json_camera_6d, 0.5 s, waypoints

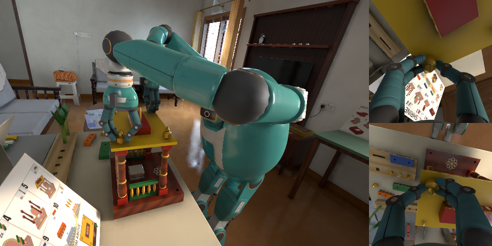R -151 -64 744, -11 92 37, 60 36 -72, 18, tips 0 -17 145, 12 17 146, -12 18 147. L -180 38 490, -12 92 38, 98 17 -9, 18, tips 0 18 145, 12 -17 146, -12 -18 146. Base. Camera 539, 12 -92 -38
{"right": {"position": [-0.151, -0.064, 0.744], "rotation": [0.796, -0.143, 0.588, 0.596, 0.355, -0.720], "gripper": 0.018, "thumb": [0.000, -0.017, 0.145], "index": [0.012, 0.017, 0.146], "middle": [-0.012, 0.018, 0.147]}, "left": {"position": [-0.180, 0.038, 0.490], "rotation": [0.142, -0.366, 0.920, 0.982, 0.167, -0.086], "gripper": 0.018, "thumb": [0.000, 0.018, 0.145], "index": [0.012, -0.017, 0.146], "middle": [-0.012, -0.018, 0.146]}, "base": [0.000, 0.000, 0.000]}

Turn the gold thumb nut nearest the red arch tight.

{"right": {"position": [-0.152, -0.065, 0.742], "rotation": [0.299, -0.337, 0.893, 0.947, 0.224, -0.232], "gripper": 0.030, "thumb": [0.000, -0.024, 0.145], "index": [0.012, 0.024, 0.147], "middle": [-0.012, 0.025, 0.147]}, "left": {"position": [-0.181, 0.036, 0.491], "rotation": [-0.469, -0.394, 0.791, 0.876, -0.088, 0.475], "gripper": 0.028, "thumb": [0.000, 0.022, 0.146], "index": [0.012, -0.022, 0.147], "middle": [-0.012, -0.023, 0.147]}, "base": [0.000, 0.000, 0.000]}
